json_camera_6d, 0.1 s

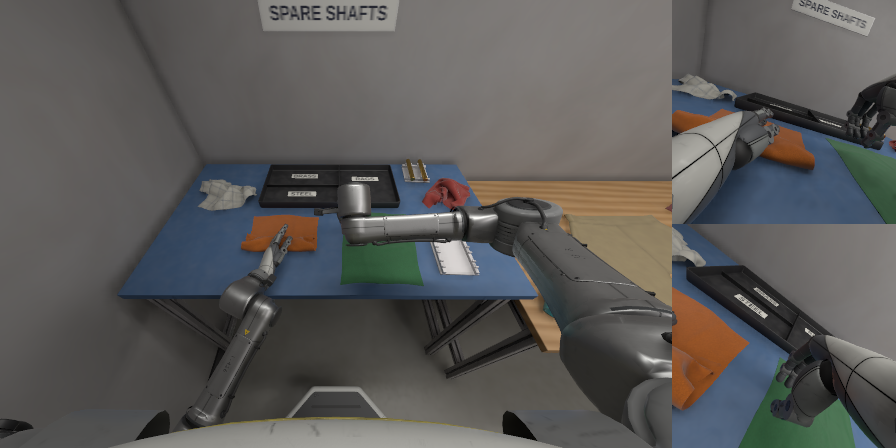R 27 2 744, 0 67 74, 1 -74 67, 26, tips 15 30 134, 25 72 135, 6 72 135, -11 72 132. L -121 100 736, 72 5 69, 38 81 -45, 38, tips 30 -104 102, 29 -155 105, 5 -162 115, -20 -156 105. Base. Head 0 48. Camera 629, 0 -67 -75
{"right": {"position": [0.027, 0.002, 0.744], "rotation": [-1.000, -0.007, 0.006, 0.009, -0.743, 0.669], "gripper": 0.026, "thumb": [0.015, 0.030, 0.134], "index": [0.025, 0.072, 0.135], "middle": [0.006, 0.072, 0.135], "ring": [-0.011, 0.072, 0.132]}, "left": {"position": [-0.121, 0.100, 0.736], "rotation": [0.584, -0.584, -0.564, 0.376, 0.810, -0.450], "gripper": 0.038, "thumb": [0.030, -0.104, 0.102], "index": [0.029, -0.155, 0.105], "middle": [0.005, -0.162, 0.115], "ring": [-0.020, -0.156, 0.105]}, "base": [0.000, 0.000, 0.000], "head": [0.001, 0.838]}

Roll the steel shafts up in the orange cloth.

{"right": {"position": [0.027, 0.002, 0.744], "rotation": [-1.000, -0.007, 0.006, 0.009, -0.743, 0.670], "gripper": 0.026, "thumb": [0.015, 0.030, 0.134], "index": [0.024, 0.072, 0.135], "middle": [0.007, 0.072, 0.135], "ring": [-0.011, 0.072, 0.132]}, "left": {"position": [-0.121, 0.095, 0.745], "rotation": [0.573, -0.597, -0.561, 0.378, 0.800, -0.465], "gripper": 0.038, "thumb": [0.030, -0.104, 0.102], "index": [0.029, -0.155, 0.105], "middle": [0.005, -0.165, 0.110], "ring": [-0.024, -0.154, 0.108]}, "base": [0.000, 0.000, 0.000], "head": [0.001, 0.838]}
